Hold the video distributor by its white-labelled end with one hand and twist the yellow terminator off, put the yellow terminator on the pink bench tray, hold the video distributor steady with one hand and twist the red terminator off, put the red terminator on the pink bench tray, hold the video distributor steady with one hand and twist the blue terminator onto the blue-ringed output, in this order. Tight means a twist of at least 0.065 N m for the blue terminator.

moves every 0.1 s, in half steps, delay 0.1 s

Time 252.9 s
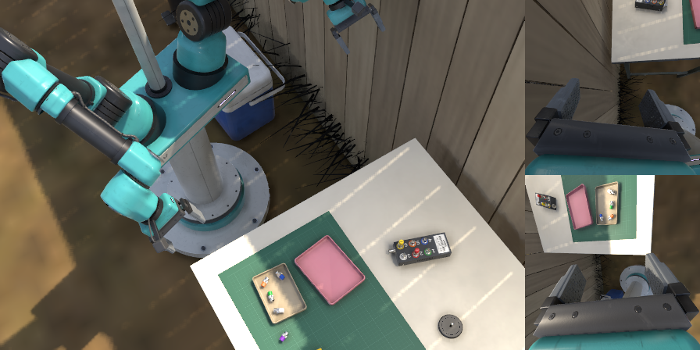C562 R426833388553583486426538445094 L540816510547573451413533464094

hold
R512504500504506498500
R531510500512516495500
R553516501520528493500
R573524502529542490500
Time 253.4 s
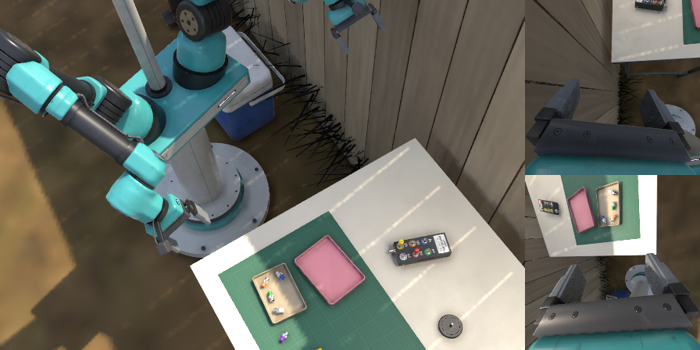C562 R431834388554583487422543454094 L540816510548573451413533464094

R582526500539552486500
R586526500546560485500
R583526501549564485500
R579524500549564485500
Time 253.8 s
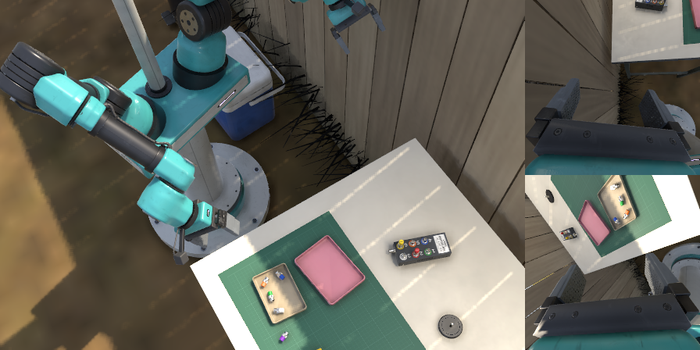C562 R449840389557581490418558504094 L540816510548573451413533464094

R572522501550562486500
R572522501553564485500
R567520500552562487500
R566520502554560488500
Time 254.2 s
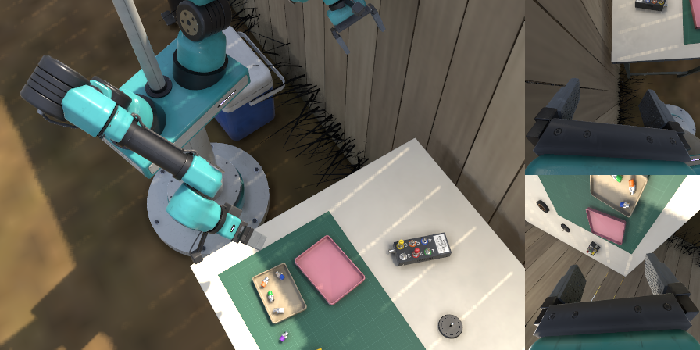C562 R465845389561579493440552561094 L540816510548573451413533464094

R566520502557560487500
R564520501557560487500
R562518502556560489500
R560518501557558490500
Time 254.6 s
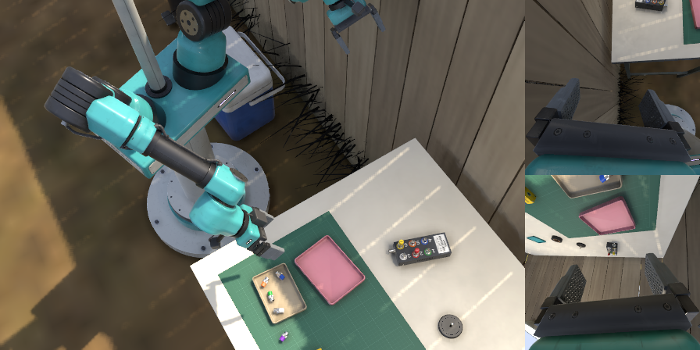C562 R479849390566575497481521596094 L540816510548573451413533464094

R558518500559556491500
R560520501559556491500
R560518501559556491500
R560516501561554492500
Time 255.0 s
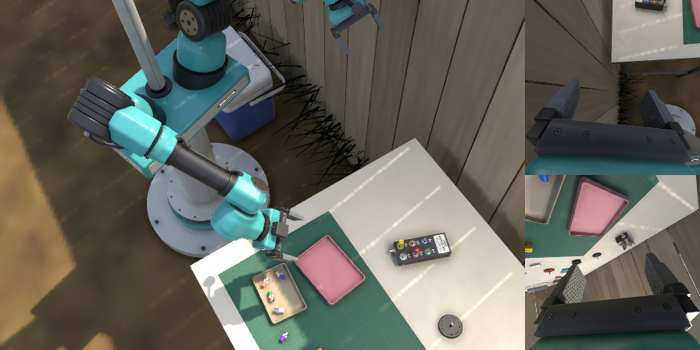C562 R492853390570571500523477595094 L540816510548573451413533464094

R560516501562554493500
R560518501562552493500
R560518501562552493500
R560518501564550494500
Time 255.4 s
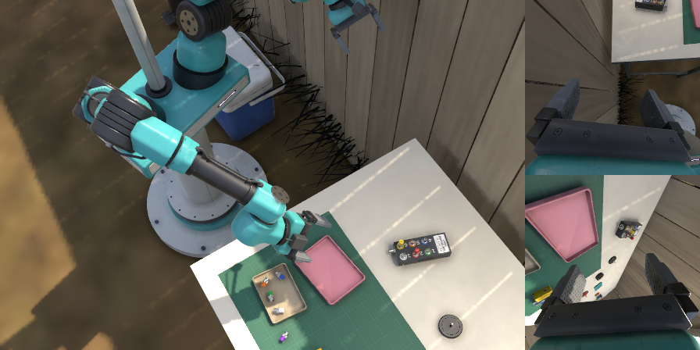C562 R505857390574567504553438557094 L540816510548573451413533464094

R563518500566550495500
R563520500566548495500
R564518501568548496500
R567520500569548497500
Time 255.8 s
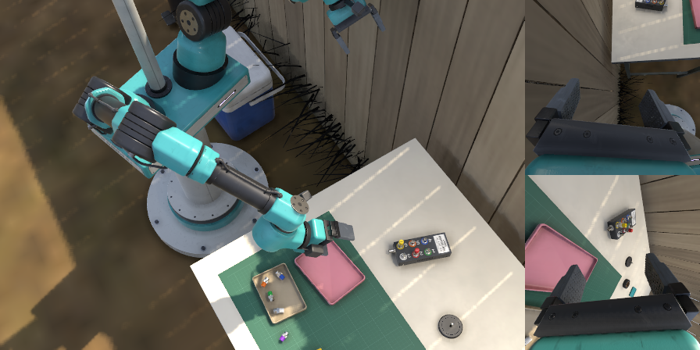C562 R519861390579561508561421498094 L540816510548573451413533464094

R569520501567544498500
R570522500568544499500
R574522500570544500500
R579524500570542500500
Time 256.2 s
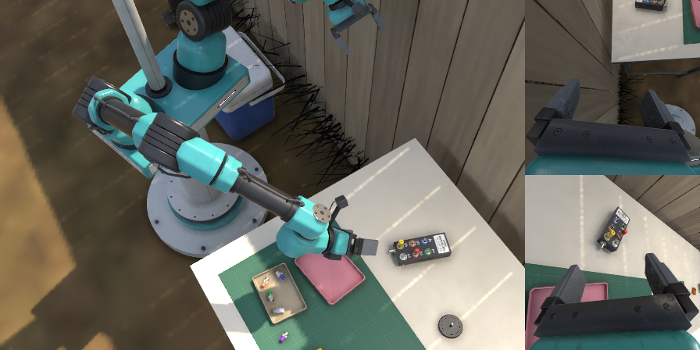C562 R535866391582556511550438440094 L540816510548573451413533464094

R583528501570540500500
R590534502572540501500
R580536503561534499500
R565540504547524500500
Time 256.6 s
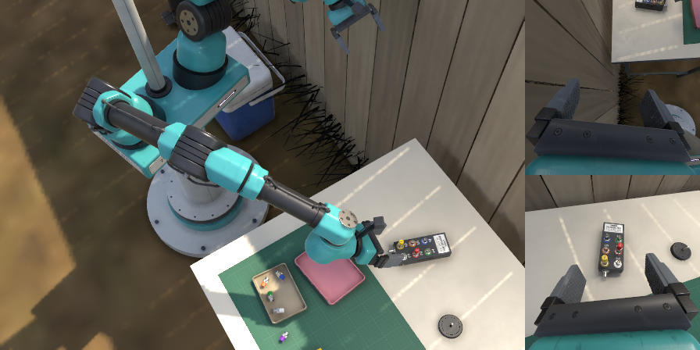C562 R553872391585550515527481406094 L540816510548573451413533464094

R546536502531516500500
R528532503514508499500
R513520501
hold
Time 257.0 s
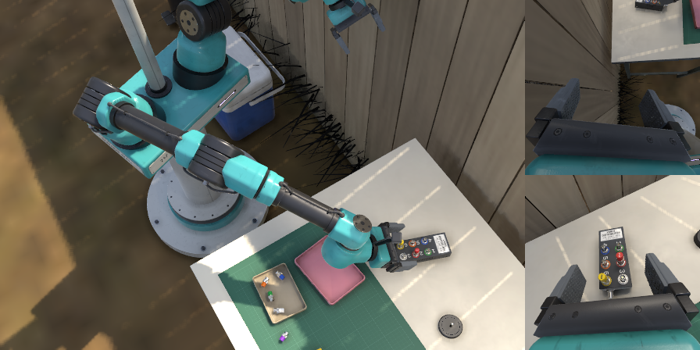C562 R562880392587547516518500402094 L540816510547573451413533464094

R503500499500500500500
R500500500
hold
hold
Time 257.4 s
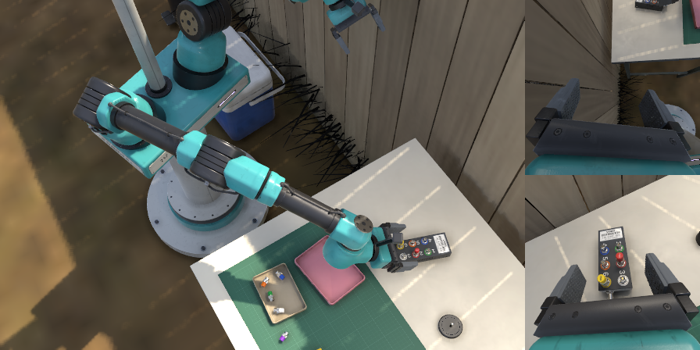C562 R562880392587547516518500402094 L540816510547573451413533464094

R503510502500502500485
R505520503
R510530503
R512534503500502500500
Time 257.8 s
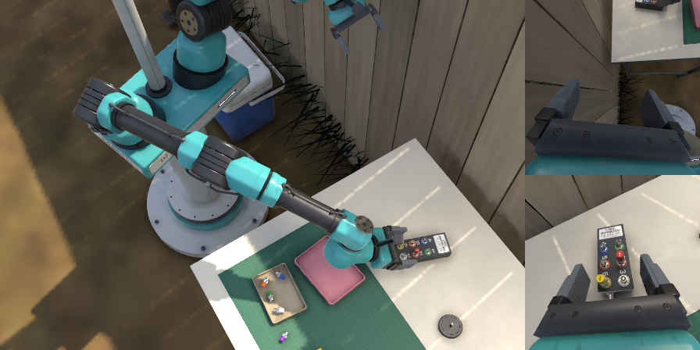C562 R563883393587547515517500401079 L540816510547573451413533464094

R516532505
R514526504
R512518503
R511512502
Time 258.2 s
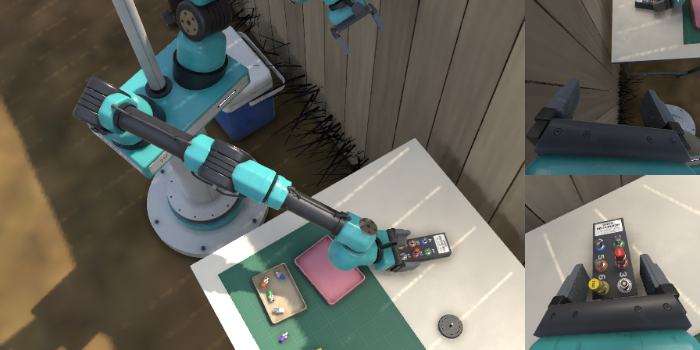C562 R566890393587547515516500401079 L540816510547573451413533464094

R506504501
R502504501
hold
hold
R500500500498500499460
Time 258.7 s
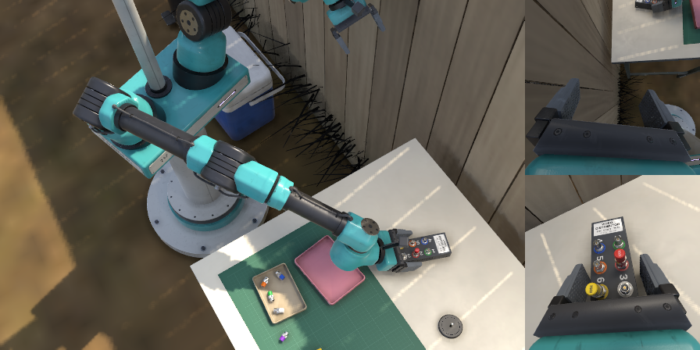C562 R567891394587547514516500401079 L540816510547573451413533464094

R500500500498500499460
R500500500500500500460
R500500500502500501460
R500500500500500500460
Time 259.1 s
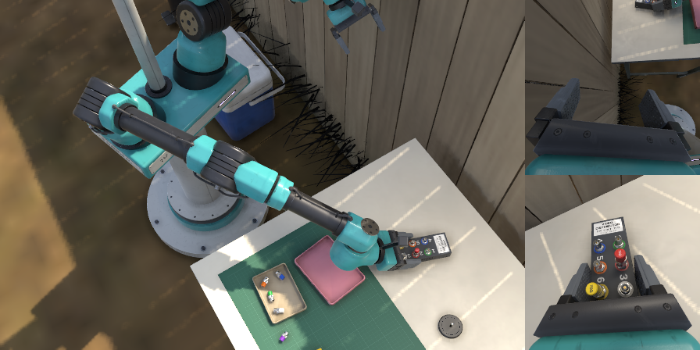C562 R567891394587547514516500401060 L540816510547573451413533464094

R500500500500500500490
R500498500500500500490
R500494500500500500490
R499486502
R496480502
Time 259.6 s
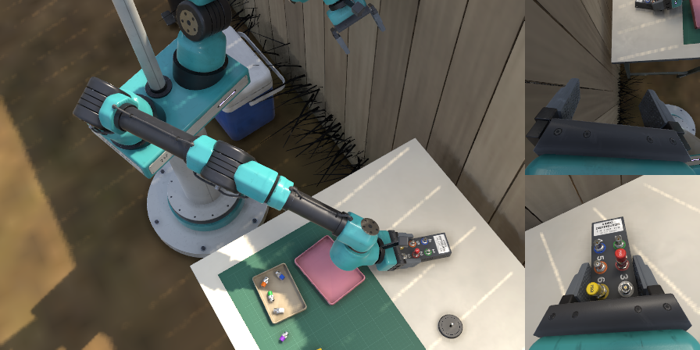C562 R567890394587547514516500401060 L540816510547573451413533464094

R492476502
R488474505
R487476506
R490484506
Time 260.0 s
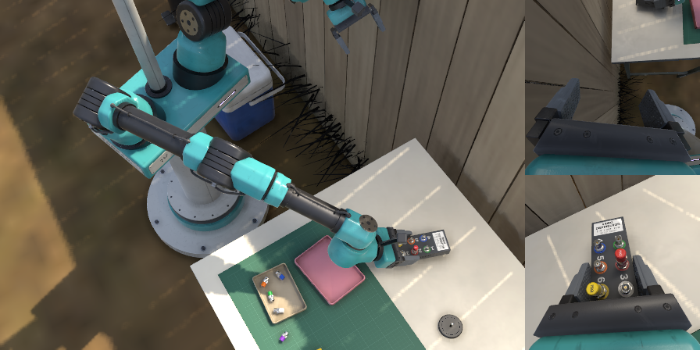C562 R565886394587547514516500401060 L540816510547573451413533464094

R492486505
R496492502
hold
hold
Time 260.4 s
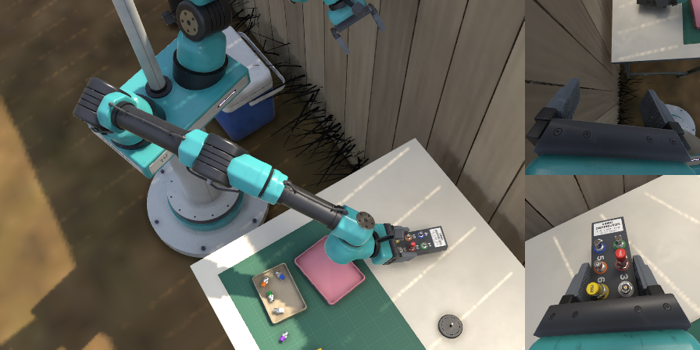C562 R564883395587547514516499401060 L540816510547573451413533464094

hold
R500496500 L503506490497492505496
R500492500 L506514478492480514500
R500488500 L509520466485468521500
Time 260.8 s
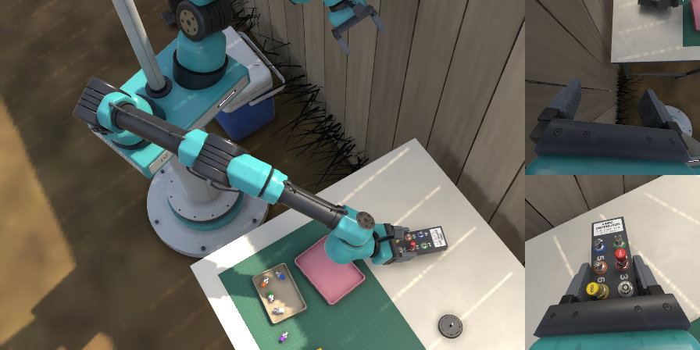C562 R564883395587547514516500401060 L540817509547574452413530460090

R497484501 L509524457480456530500
R495484501 L512530449475444539500
R492486502498496499500 L512532449473436542500
R487486502498492499500 L511530451472430544500
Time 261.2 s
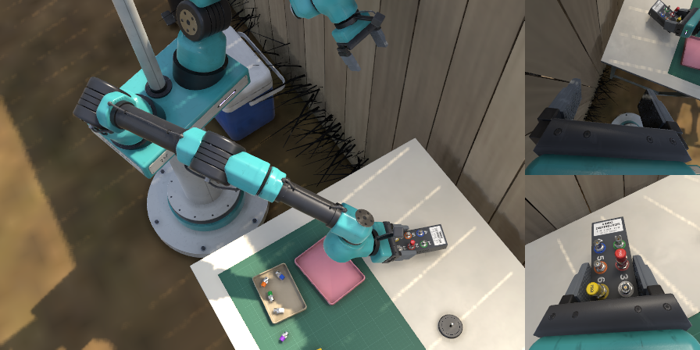C562 R563880396587547514517499401060 L543823499545578457430501428090

R486490501498490499500 L509526454472432544500
R485492502497490498500 L510528455472430544500
R483496506497490498500 L510526459474432543500
R482494503496488500500 L508524458474432543500
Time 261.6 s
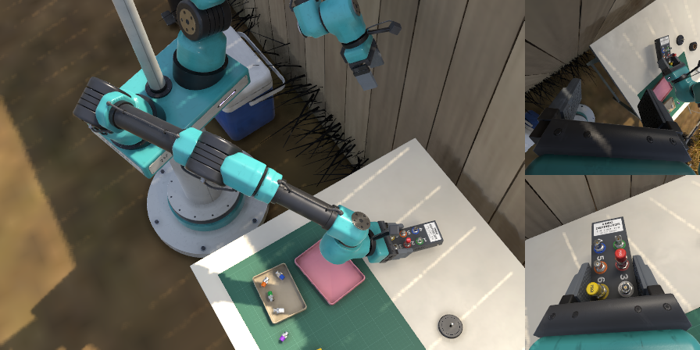C562 R560878396586547519524497403060 L545829489540584463481468407090

R482496503496486500500 L506524459476432544500
R484498504495486497500 L506524462476430544500
R485500502497488498500 L506522462478430545500
R485498502497488498500 L506522462480432546500
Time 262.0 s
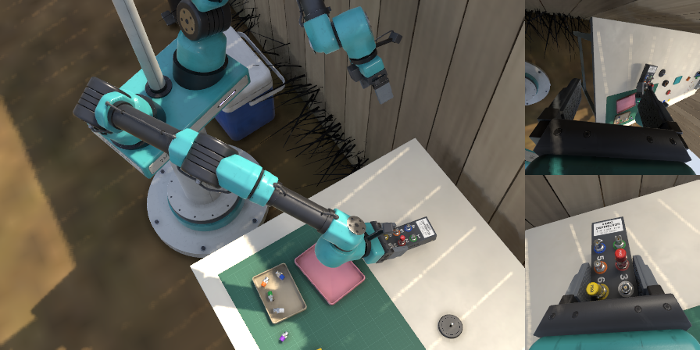C562 R556878397584547525532493405060 L547834482531588465534455417090

R485498502495488497500 L506522462480432546500
R485498502496486495500 L506520462482432545500
R486498503498486496500 L505522461484430546500
R486500503498488496500 L505522461485430549500
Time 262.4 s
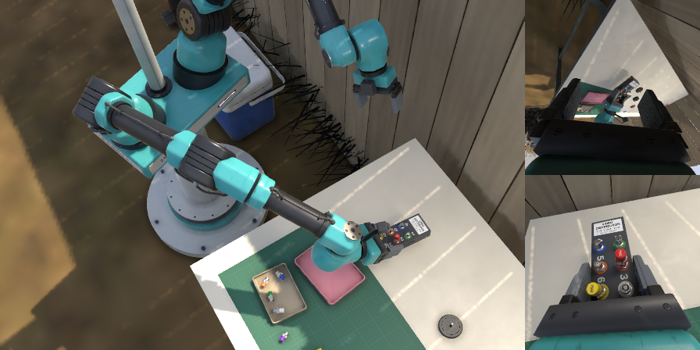C562 R553878397582546533542489410060 L548839472517592464587469462090

R485500505496488495500 L506520462486432550500
R485500502496488495500 L505520461488434551500
R485498502496486495500 L505522461490434552500
R485498502496486495500 L506522462492434553500
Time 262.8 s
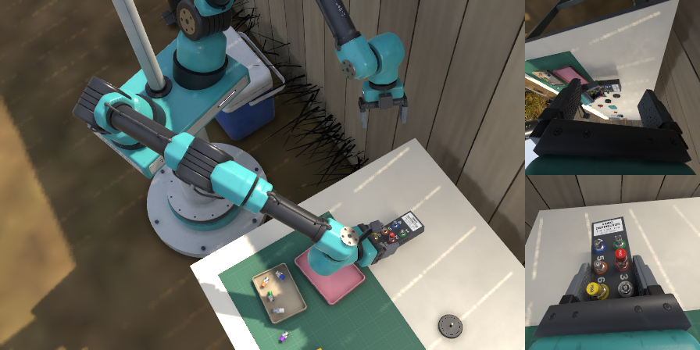C562 R550878398581545538549486414060 L549843465503592461600500508090

R485500502496488495500 L506520459493434554500
R485500505499488495500 L506520459495438555500
R485500505499488495500 L506522455496438558500
R485500502497488493500 L506522455496438561500
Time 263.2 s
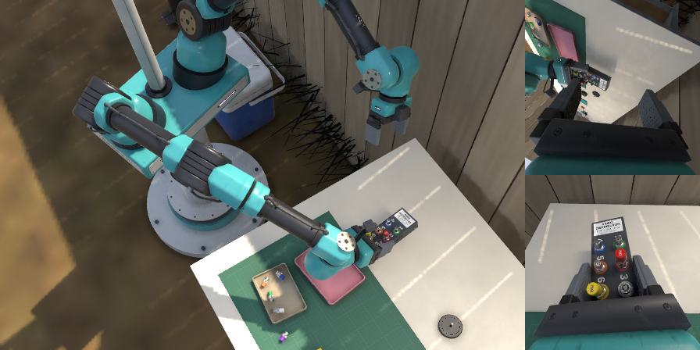C562 R546878399578543545557481420060 L551848455485587452571543557090

R485498502497488493500 L503520453498442562500
R485500502497488493500 L497522447502444564500
R484500504497488493500 L491522441503446565500
R482500503497488493500 L493526438504448568500
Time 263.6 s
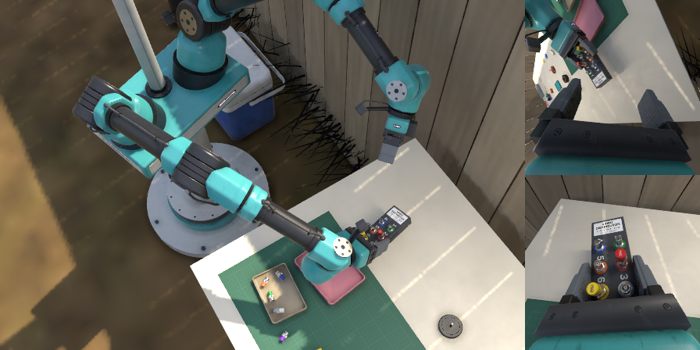C562 R543878400576541551563476426060 L551853443470576443514563576090

R482498503498488492500 L496528437505450570500
R482498503500490493500 L501534440506454571500
R482500503499492495500 L506540443506458571500
R485500502499492495500 L510546452507466562500
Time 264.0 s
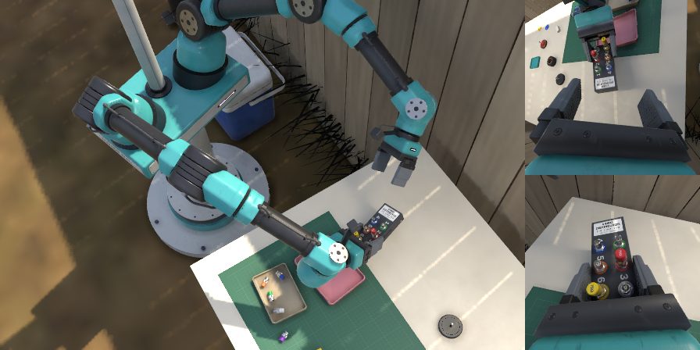C562 R539878401573539556567472432060 L550860430457559432454550573090

R487500502 L510546464505476547500
R492500502501496498500 L510542476501486529500
R495500501 L510532487500494512500
L506516494
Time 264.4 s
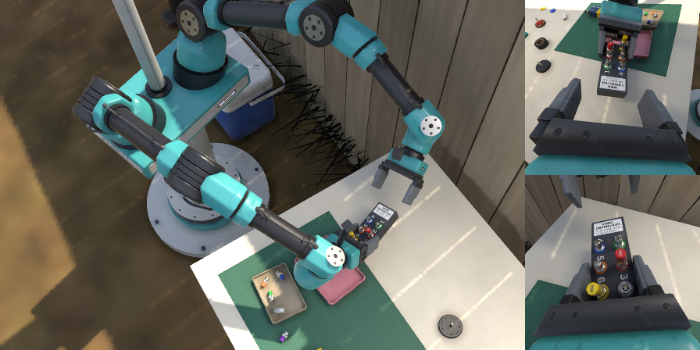C562 R536878401572538559569470435060 L552869423452548426431530565090

L503506499500500500500
hold
L500500500
L498500499500500500488
L496506495
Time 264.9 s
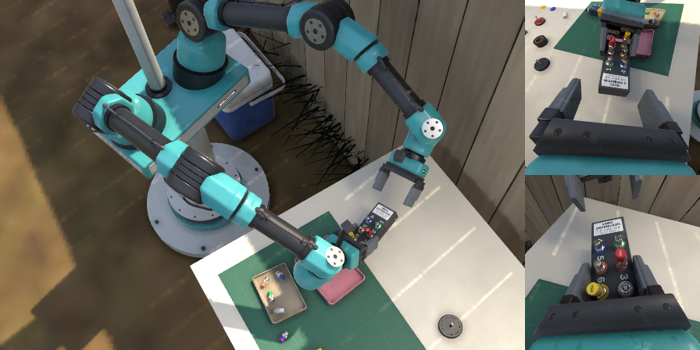C562 R536878401572538559569470435060 L553870422452547426430530565090

L492514490
R500498500 L488520486502500501500
L485524482
L483524478503500499500
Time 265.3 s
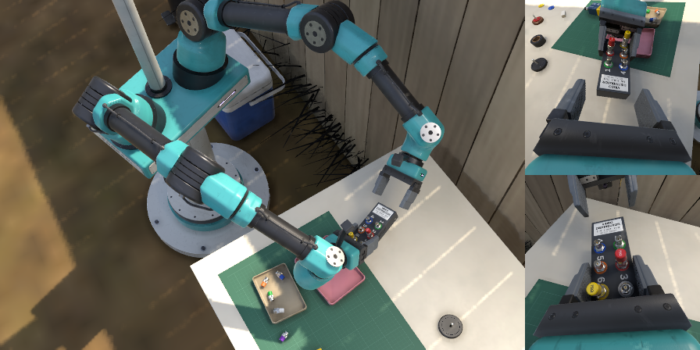C562 R536878401572538559569470435060 L551873421452548427430529565078

L483522478
L484518479
L489516484
L490510485
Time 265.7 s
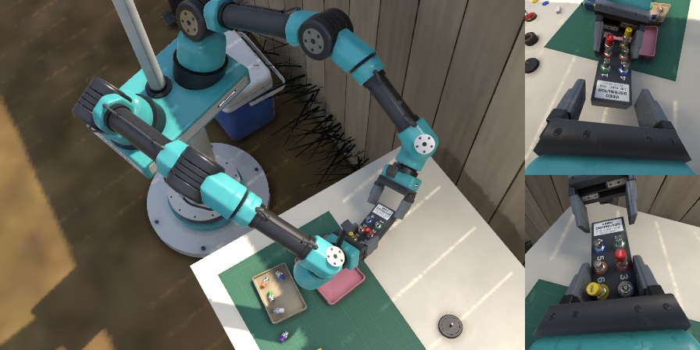C562 R536878401572538559569470435060 L548878416452549427430529566078

L494506490
hold
L498500499
hold
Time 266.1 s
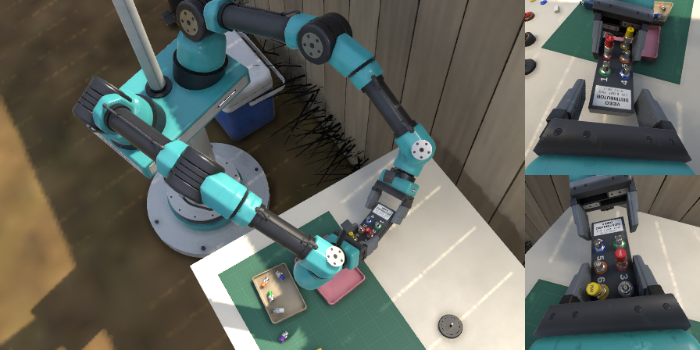C562 R536878401572538559569470435060 L546879414452549427430529566078

hold
L500500500500500500460
L500500500500500500460
L500500500500500500460
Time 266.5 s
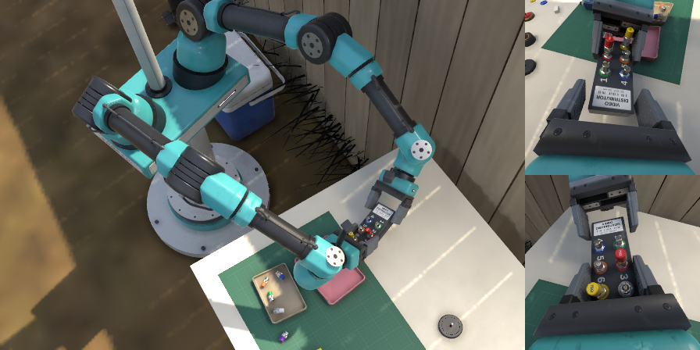C562 R536878401572538559569470435060 L546879414452549427430529566073

L500500500499500502460
L500500500499500502490
R500498500499500497500 L500500500500500500490
L500500500500500500490
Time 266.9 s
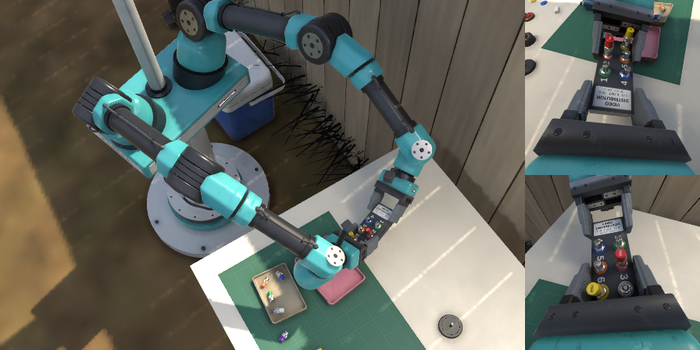C562 R536878401571538559570470435060 L546879414452548427430529565060

L500500500
hold
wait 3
R500500500500500500512
hold
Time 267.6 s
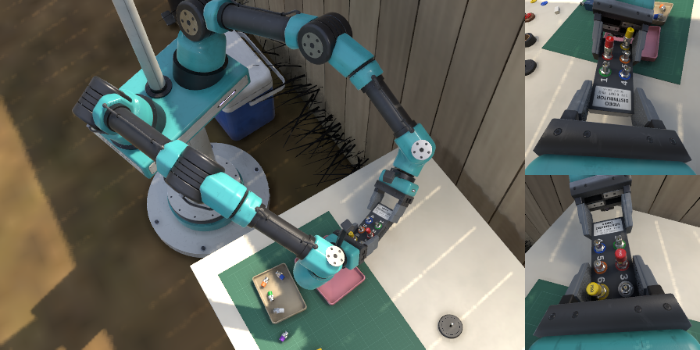C562 R536878401572538558569469435060 L546879414452548427430529565060

hold
hold
R496494500
R491484499
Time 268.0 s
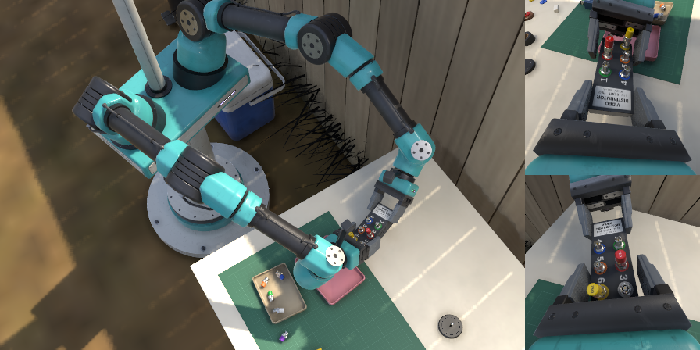C562 R536878401572538558569470435072 L546879414452549427430528566060

R485472498495496504500
R479464497486492515500
R476462497473488526500
R479464497461484535500
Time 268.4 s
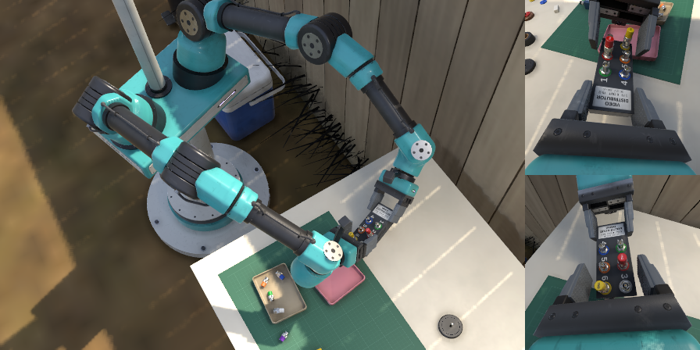C562 R533873401568544559573470438072 L546879414452549427430529566060

R482466499451482539500
R482468499443482538500
R483468497438480533500
R484468500435478527500
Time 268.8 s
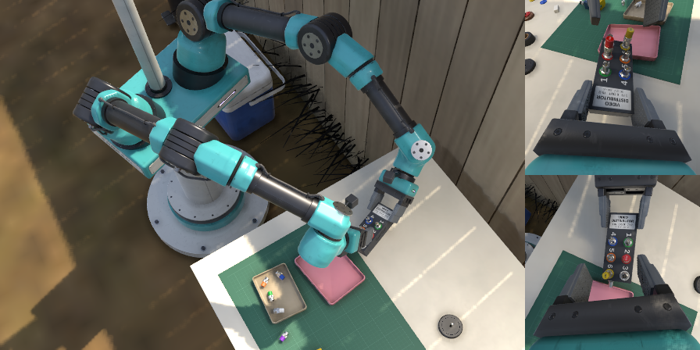C562 R528865400546577544587473458072 L546879414452549427430529566060

R480476502432474520500
R477492503432474513500
R485512502441474509500
R496526500454478503500
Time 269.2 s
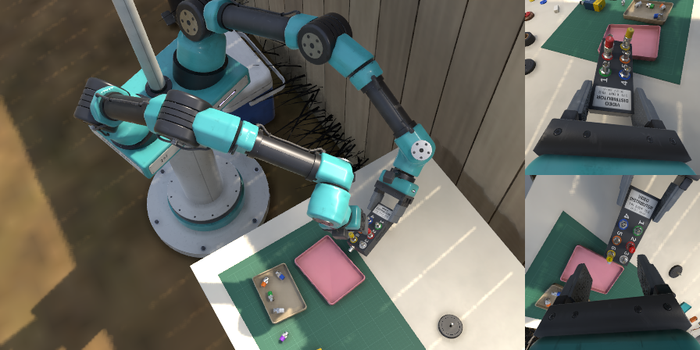C562 R524861400528596507595473488072 L546879414452549427430529566060

R505532496469484500500
R507526497484492500500
R505518499
hold
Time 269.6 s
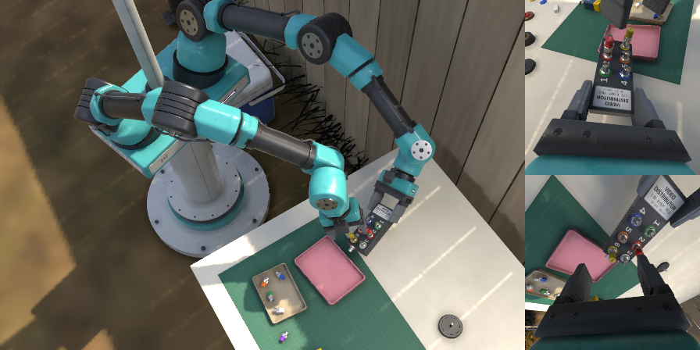C562 R524866400527595487596473506072 L546879414452549427430529566060

R500502500
hold
hold
R502506501500500500460
R503510499500498500460
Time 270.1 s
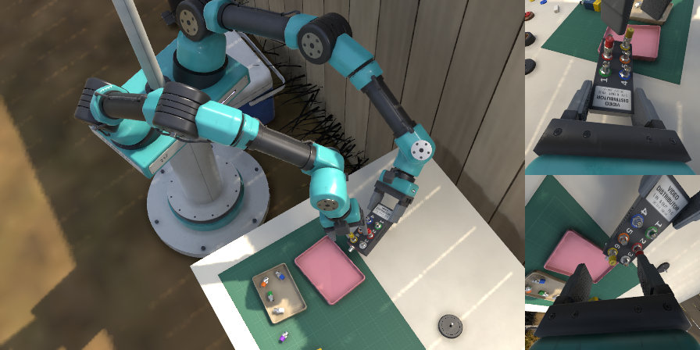C562 R525867399527595487596473506072 L546879414452549427430529566060

R505516499500498500460
R505516499500500500468
R505516499
R504514498
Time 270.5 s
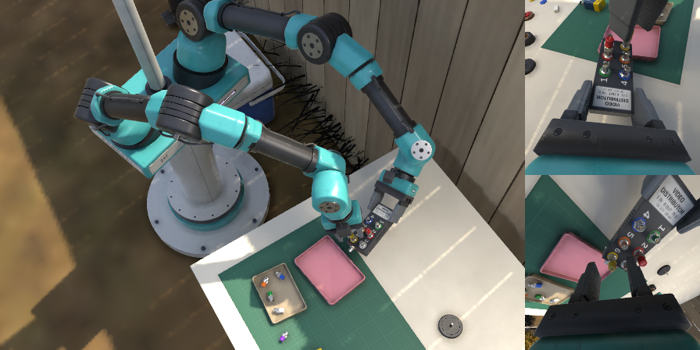C562 R526871399527595487596473507038 L546879414452549427430529566060

R503512499
R503508499
hold
hold
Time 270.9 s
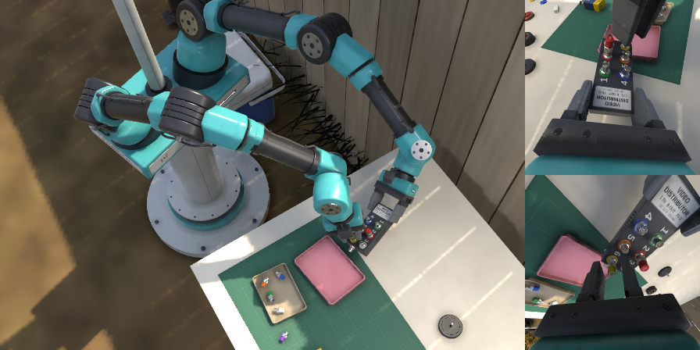C562 R526873399527595487596473507028 L546879414452549427430529566060

hold
R500500500500500500472
hold
hold
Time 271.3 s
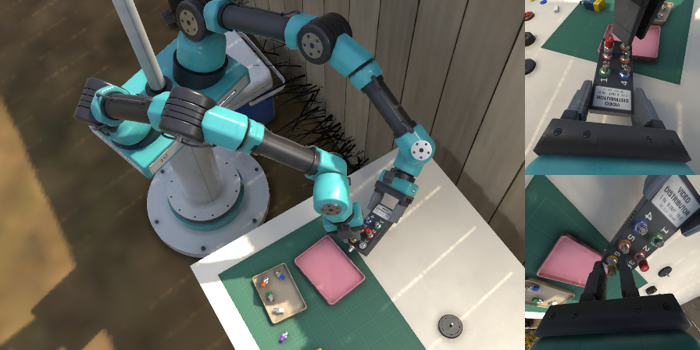C562 R526873399527595487596473507018 L546879414452549427430529566060

hold
hold
hold
R500500500496486502500
R500500500490462506500
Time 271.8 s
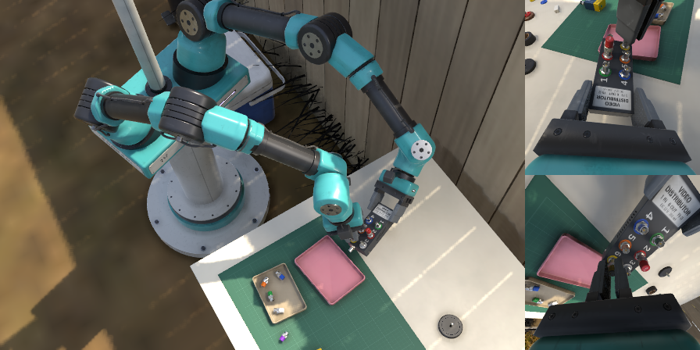C562 R526873399527595487596473507010 L546879414452549427430529565060

R500500500483438509500
R500500500477418512500
R500500500474404512500
R500500500473402514500
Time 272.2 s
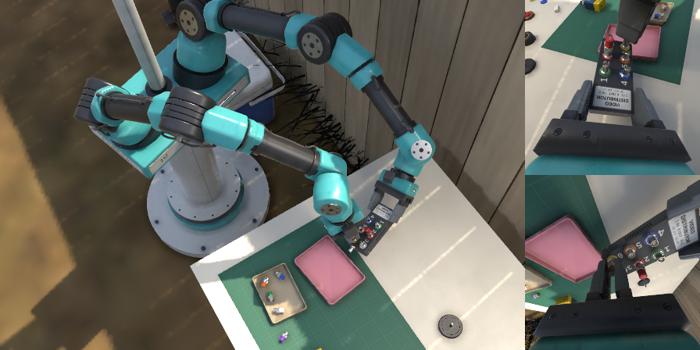C562 R526873399527595487585483550010 L546879414452549427430528565060

R500500500473400514500
R500500500473402514500
R500500500476410513500
R500500500482428510500
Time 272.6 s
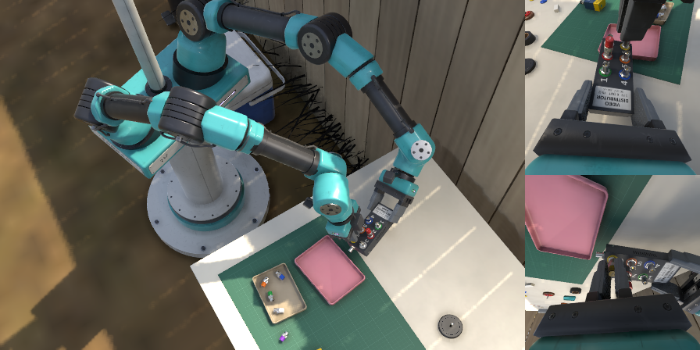C562 R526873399527595486530505595010 L546879414452549427430528565060

R500502500489452507500
R500502500492472505500
R500500500496486502500
hold
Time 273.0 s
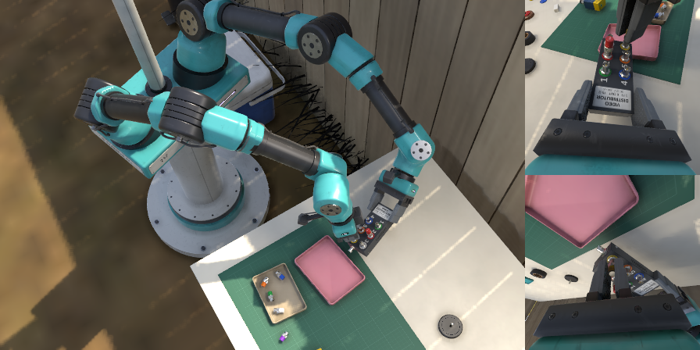C562 R526873399527595487490516598011 L546879414452549427430529565060

hold
R499498502
R499494502
R499490502
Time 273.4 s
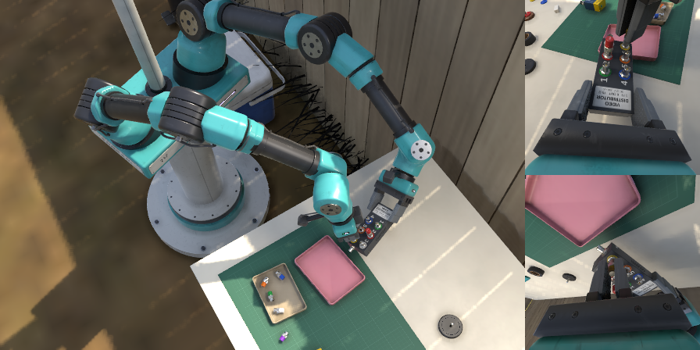C562 R526872399527595487488517598010 L546879414452549427430529565060

R496488502
R496486502
R501502498 L500502500501500498500
R503506499
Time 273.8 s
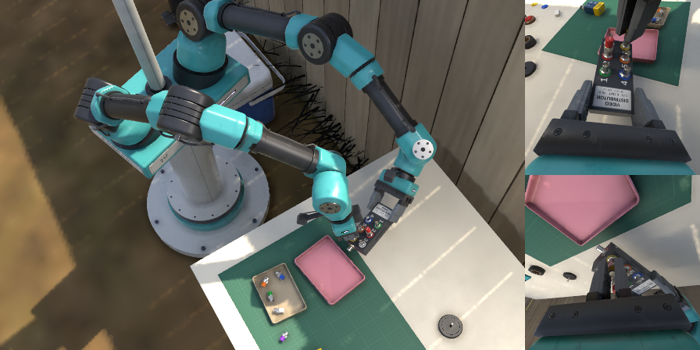C562 R526871399527595487488517598010 L546878414450546427430529565060

L500500500
hold
hold
hold
R500500500498496499500
